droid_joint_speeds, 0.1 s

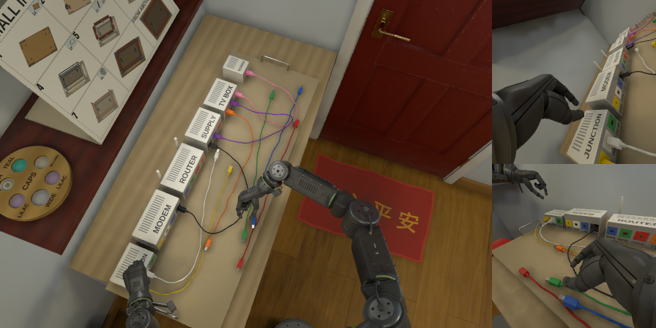R joints 52 48 -56 62 123 -69 -26, 550 -245 78, -41 58 -70, 82 57 0, 12, tips 13 22 104, 13 57 105, 5 36 62, -8 34 56, -17 33 50. L joints 96 42 -115 95 19 -20 83, 653 104 172, 41 -24 -88, -76 44 -47, 4, tips 13 -27 105, 13 -51 105, 6 -37 62, -8 -34 55, -18 -33 50. Torso joints 729. Base. Camera 309 81 1397, 26 -33 -91, -74 -67 3

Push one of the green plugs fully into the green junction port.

[-0.36, 0.09, 0.00, 0.41, -0.06, 0.55, 0.12, 0.92, -0.009, -0.052, 0.020, -0.009, 0.043, 0.021, 0.010, 0.000, 0.020, -0.010, 0.000, 0.020, 0.000, -0.010, 0.020, 0.00, 0.00, 0.00, -0.01, 0.00, 0.01, 0.00, 0.95, 0.000, 0.000, 0.000, 0.000, 0.000, 0.000, 0.000, 0.000, 0.000, 0.000, 0.000, 0.000, 0.000, 0.000, 0.000, 0.000, 0.000, 0.000, 0.00]
